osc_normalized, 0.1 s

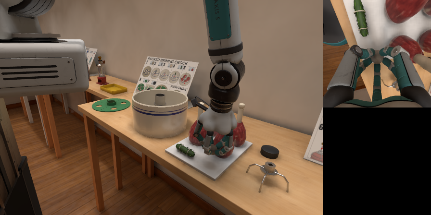R 510 -28 938, 9 18 -98, 77 -64 -5, 27, tips 0 -21 146, 21 -6 146, 13 17 146, -13 18 147, -20 -7 146. Base. Camera 170 -446 1269, 34 87 -36, 93 -36 2

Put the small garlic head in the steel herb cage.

[-0.008, 0.023, 0.141, -0.001, -0.002, 0.114, 0.85, 0.000, 0.006, -0.003, 0.000, 0.000, 0.000, 0.000, 0.000, 0.000, 0.006, -0.001, -0.004, 0.006, 0.001, -0.002, 0.000, 0.000, 0.000]
